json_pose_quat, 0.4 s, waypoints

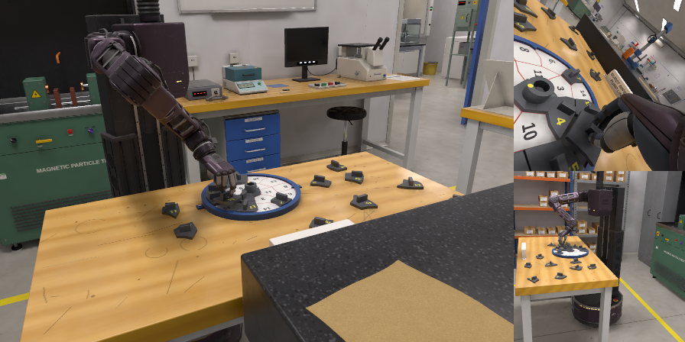R 402 -24 54, 14 -5 -99, 98 18 13, 6, tips 13 30 104, 20 48 105, 5 48 105, -8 36 47, -18 35 43. Base. Camera 1172 -615 497, -69 63 -36, 69 73 -3
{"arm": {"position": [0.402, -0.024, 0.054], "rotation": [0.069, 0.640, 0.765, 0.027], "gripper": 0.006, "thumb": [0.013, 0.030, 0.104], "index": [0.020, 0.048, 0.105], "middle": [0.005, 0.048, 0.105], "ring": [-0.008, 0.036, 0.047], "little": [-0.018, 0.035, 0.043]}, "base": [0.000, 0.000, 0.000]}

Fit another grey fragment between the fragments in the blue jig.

{"arm": {"position": [0.400, -0.021, 0.045], "gripper": 0.000, "thumb": [0.014, 0.041, 0.101], "index": [0.019, 0.042, 0.103], "middle": [0.005, 0.043, 0.103], "ring": [-0.008, 0.035, 0.048]}}
